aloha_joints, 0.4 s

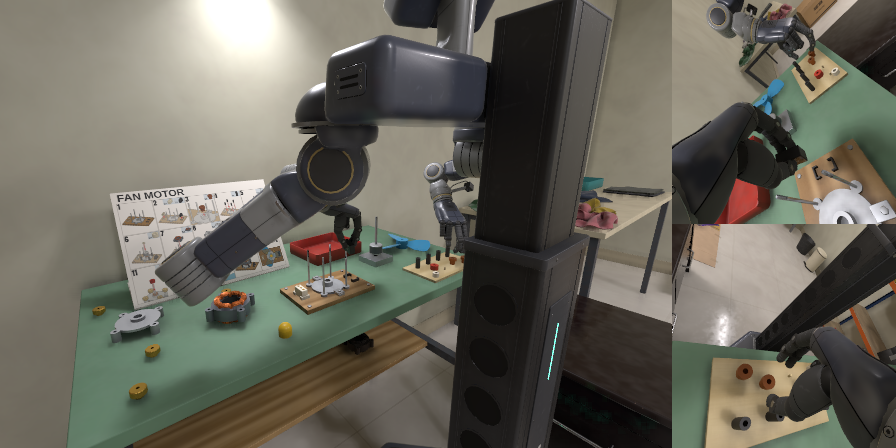R joints 89 91 -108 111 114 -97 -130, 212 -334 67, -3 2 -100, -87 50 3, 44, tips 14 17 124, 24 77 125, 7 77 125, -10 40 66, -21 39 59. L joints 45 55 -82 124 74 -69 -20, 319 -10 121, 9 -17 -98, -1 99 -17, 11, tips 15 -32 124, 23 -56 126, 7 -59 124, -10 -42 56, -22 -42 51. Torso joints 527. Base. Camera -312 503 388, 78 -58 -26, -60 -80 -2
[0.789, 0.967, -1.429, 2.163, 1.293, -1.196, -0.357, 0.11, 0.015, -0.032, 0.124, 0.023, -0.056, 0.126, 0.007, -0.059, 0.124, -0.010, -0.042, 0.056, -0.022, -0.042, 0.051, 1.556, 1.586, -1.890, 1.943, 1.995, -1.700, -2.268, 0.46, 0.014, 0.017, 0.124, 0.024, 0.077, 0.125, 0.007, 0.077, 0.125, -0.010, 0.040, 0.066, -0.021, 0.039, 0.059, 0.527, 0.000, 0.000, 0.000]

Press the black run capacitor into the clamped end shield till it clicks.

[0.910, 0.830, -1.659, 2.088, 1.176, -1.085, -0.528, 0.00, 0.018, -0.056, 0.116, 0.021, -0.043, 0.121, 0.006, -0.049, 0.120, -0.010, -0.042, 0.057, -0.022, -0.042, 0.051, 1.556, 1.584, -1.892, 1.942, 1.993, -1.699, -2.269, 0.46, 0.015, 0.017, 0.125, 0.024, 0.077, 0.126, 0.007, 0.077, 0.125, -0.010, 0.040, 0.065, -0.021, 0.039, 0.059, 0.527, 0.000, 0.000, 0.000]
